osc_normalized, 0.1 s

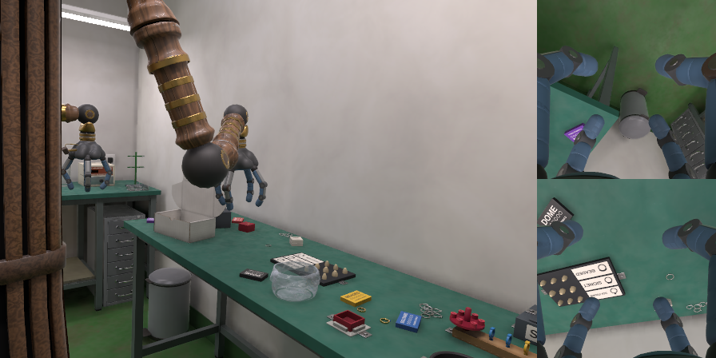R 556 -174 1025, 7 -8 -99, 97 24 5, 121, tips 0 -75 179, 65 0 179, 0 65 179, -65 0 179. L 386 484 1002, 0 0 -100, -88 47 0, 92, tips 0 56 179, 56 0 179, 0 -56 179, -56 0 179. Base. Camera -465 -1013 1270, 81 58 -12, 59 -81 6

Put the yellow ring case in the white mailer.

[-0.004, 0.000, 0.002, 0.000, 0.000, 0.000, -0.06, 0.000, 0.024, 0.000, 0.000, 0.000, 0.000, 0.000, 0.000, 0.000, 0.000, 0.000, 0.000, -0.003, 0.000, 0.001, 0.000, 0.000, 0.000, 0.05, 0.000, 0.000, 0.000, 0.000, 0.000, 0.000, 0.000, 0.000, 0.000, 0.000, 0.000, 0.000, 0.009, 0.001, -0.006]
